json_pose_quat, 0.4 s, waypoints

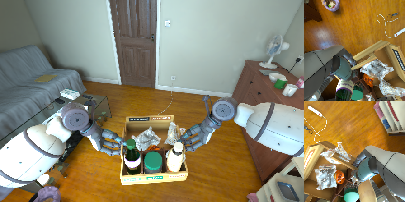R 574 -64 1003, -21 85 -48, 9 -47 -88, 4, tips 20 52 151, 29 75 154, 5 78 154. L 518 197 1007, 19 -86 -47, 11 -46 88, 6, tips 22 -49 152, 31 -74 153, 5 -76 153. Base. Head 8 36. Camera 147 13 1541, 80 11 -59, 14 -99 0
{"right": {"position": [0.574, -0.064, 1.003], "rotation": [0.508, -0.854, -0.092, 0.067], "gripper": 0.004, "thumb": [0.020, 0.052, 0.151], "index": [0.029, 0.075, 0.154], "middle": [0.005, 0.078, 0.154]}, "left": {"position": [0.518, 0.197, 1.007], "rotation": [0.511, 0.852, 0.094, 0.055], "gripper": 0.006, "thumb": [0.022, -0.049, 0.152], "index": [0.031, -0.074, 0.153], "middle": [0.005, -0.076, 0.153]}, "base": [0.000, 0.000, 0.000], "head": [0.141, 0.627]}

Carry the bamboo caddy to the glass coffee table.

{"right": {"position": [0.575, -0.069, 1.009], "rotation": [0.510, -0.853, -0.088, 0.068], "gripper": 0.000, "thumb": [0.027, 0.078, 0.139], "index": [0.029, 0.054, 0.145], "middle": [0.005, 0.065, 0.149]}, "left": {"position": [0.517, 0.200, 1.012], "rotation": [0.514, 0.851, 0.096, 0.057], "gripper": 0.000, "thumb": [0.029, -0.073, 0.142], "index": [0.030, -0.054, 0.145], "middle": [0.006, -0.063, 0.148]}, "base": [0.000, 0.000, 0.006]}
